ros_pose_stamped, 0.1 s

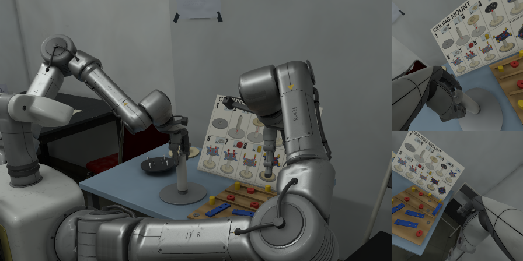R 500 -375 238, 0 0 -100, 100 0 0, 104, tips 9 -10 133, 25 112 135, 7 113 135, -11 113 131. L 561 35 127, -1 -2 -100, -92 -39 2, 37, tips 14 -24 134, 26 -77 136, 7 -78 135, -11 -43 71. Base. Camera -252 -830 611, 68 66 -31, 68 -73 -5
right_pose: {position: {x: 0.5001, y: -0.3753, z: 0.2376}, orientation: {x: -0.707, y: -0.707, z: 0.001, w: 0.001}}
right_gripper: {position: 0.1037}
right_thumb: {thumb_x: 0.0088, thumb_y: -0.0100, thumb_z: 0.1331}
right_index: {index_x: 0.0249, index_y: 0.1122, index_z: 0.1349}
right_middle: {middle_x: 0.0065, middle_y: 0.1127, middle_z: 0.1353}
right_ring: {ring_x: -0.0114, ring_y: 0.1131, ring_z: 0.1313}
left_pose: {position: {x: 0.5611, y: 0.0349, z: 0.1265}, orientation: {x: 0.832, y: -0.554, z: 0.001, w: 0.014}}
left_gripper: {position: 0.0370}
left_thumb: {thumb_x: 0.0142, thumb_y: -0.0242, thumb_z: 0.1343}
left_index: {index_x: 0.0256, index_y: -0.0772, index_z: 0.1356}
left_middle: {middle_x: 0.0069, middle_y: -0.0776, middle_z: 0.1353}
left_ring: {ring_x: -0.0110, ring_y: -0.0435, ring_z: 0.0710}
base: {forward: 0.0000, left: 0.0000, turn_left: 0.000}

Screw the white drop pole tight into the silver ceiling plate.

right_pose: {position: {x: 0.5003, y: -0.3752, z: 0.2375}, orientation: {x: -0.707, y: -0.707, z: 0.001, w: 0.001}}
left_pose: {position: {x: 0.5608, y: 0.0341, z: 0.1268}, orientation: {x: 0.946, y: -0.324, z: 0.001, w: 0.004}}
left_thumb: {thumb_x: 0.0141, thumb_y: -0.0237, thumb_z: 0.1345}
left_index: {index_x: 0.0257, index_y: -0.0772, index_z: 0.1356}
left_middle: {middle_x: 0.0064, middle_y: -0.0781, middle_z: 0.1353}
left_ring: {ring_x: -0.0110, ring_y: -0.0433, ring_z: 0.0712}
base: {forward: 0.0001, left: -0.0001, turn_left: 0.000}
